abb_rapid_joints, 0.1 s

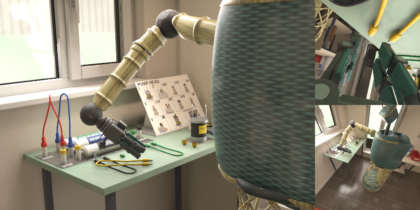R joints 104 21 39 94 127 91 -160, 601 -199 849, -67 -39 -63, 51 -86 0, 32. Torso joints 691. Base. Camera -200 1024 1316, 49 -85 -19, -87 -50 -2
MoveAbsJ [104.2,21.4,38.8,94.2,127.5,90.9,-159.7], vmax, fine, tool0;
g_MoveTo 31.7;
Set_torso [691.0];
Set_base [0.0,0.0,0.0];

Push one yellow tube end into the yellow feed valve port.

MoveAbsJ [103.1,21.7,38.3,94.8,126.1,89.6,-159.7], vmax, fine, tool0;
Set_base [0.1,0.0,0.0];
